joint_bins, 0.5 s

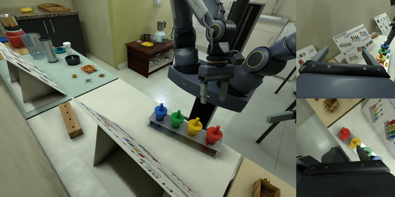R joints -30 37 24 106 -39 39 18, 365 131 1007, 19 31 -93, 86 -52 0, 70. L joints 51 16 -2 120 83 76 8, 435 340 1079, 82 -57 -7, -56 -75 -35, 110. Torso joints 533. Base. Camera 830 218 1329, -58 -50 -64, -68 73 5

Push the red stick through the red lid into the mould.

131 121 130 134 131 128 126 161 128 128 128 128 128 128 128 255 128 128 128 128
